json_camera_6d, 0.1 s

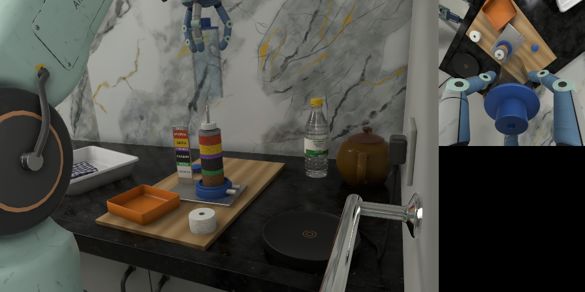R -33 -240 822, 7 96 26, 24 -27 93, 63, tips 0 -39 146, 34 20 147, -35 20 146. Base. Camera 369, -7 -96 -28
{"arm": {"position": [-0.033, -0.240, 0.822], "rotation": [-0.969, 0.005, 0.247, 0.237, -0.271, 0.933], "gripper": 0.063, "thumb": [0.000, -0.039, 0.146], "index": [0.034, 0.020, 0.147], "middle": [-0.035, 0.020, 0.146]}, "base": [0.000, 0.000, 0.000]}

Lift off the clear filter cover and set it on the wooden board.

{"arm": {"position": [-0.028, -0.214, 0.858], "rotation": [-0.947, -0.018, 0.319, 0.312, -0.271, 0.911], "gripper": 0.048, "thumb": [0.000, -0.025, 0.143], "index": [0.017, 0.011, 0.141], "middle": [-0.018, 0.010, 0.142]}, "base": [0.000, 0.000, 0.000]}
